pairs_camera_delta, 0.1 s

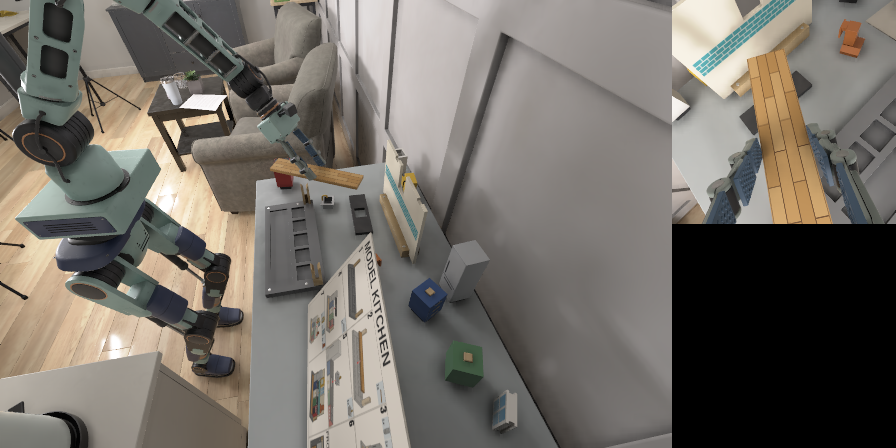R -64 -167 877, 58 69 44, -37 70 -61, 55. Base. Camera 698, -5 -68 -73

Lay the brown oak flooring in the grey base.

position x=-20 y=+26 z=-18 rotation rx=+0.3 ry=+6.0 rz=+7.3 grip=-9
